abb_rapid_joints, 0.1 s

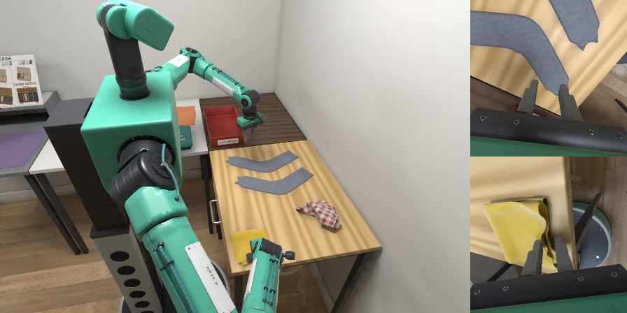R joints 42 60 -88 118 65 -44 57, 362 -183 826, -2 47 -88, 0 -88 -47, 20. L joints 81 71 -101 119 77 -75 -21, 463 363 983, 0 1 -100, -95 -32 -1, 33. Torso joints 763. Base. Camera 188 -718 1739, 15 77 -62, 98 -19 -1
T_ROB_R: MoveAbsJ [41.7,59.8,-88.0,118.3,64.9,-44.2,56.5], vmax, fine, tool0;
T_ROB_R: g_MoveTo 19.8;
T_ROB_L: MoveAbsJ [81.2,70.9,-101.2,119.1,77.1,-74.6,-20.9], vmax, fine, tool0;
T_ROB_L: g_MoveTo 32.7;
Set_torso [762.8];
Set_base [0.0,0.0,0.0];

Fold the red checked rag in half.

T_ROB_R: MoveAbsJ [44.8,56.9,-89.1,121.6,54.0,-60.7,68.6], vmax, fine, tool0;
T_ROB_L: MoveAbsJ [81.1,70.9,-101.3,119.1,77.0,-74.5,-20.9], vmax, fine, tool0;
Set_torso [763.6];
Set_base [0.1,0.0,0.0];
